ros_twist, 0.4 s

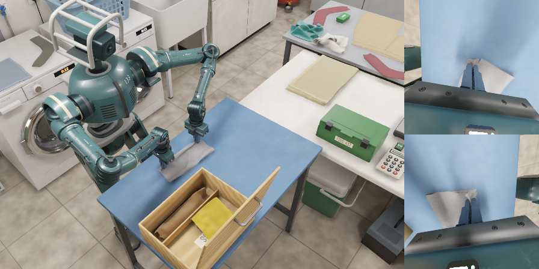R 292 41 823, -5 1 -100, -100 2 5, 2. L 299 262 817, -1 -1 -100, 100 9 -1, 2. Base. Camera 1146 -585 2084, -48 50 -72, 75 66 -4

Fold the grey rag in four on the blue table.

right_twist: {linear: {x: 0.027, y: 0.008, z: 0.114}, angular: {x: -0.01, y: -0.11, z: 0.01}}
right_gripper: {position: 0.001}
left_twist: {linear: {x: 0.021, y: 0.007, z: 0.093}, angular: {x: 0.02, y: -0.05, z: -0.20}}
left_gripper: {position: 0.000}
cmd_vel: {linear: {x: 0.000, y: 0.000}, angular: {z: 0.000}}
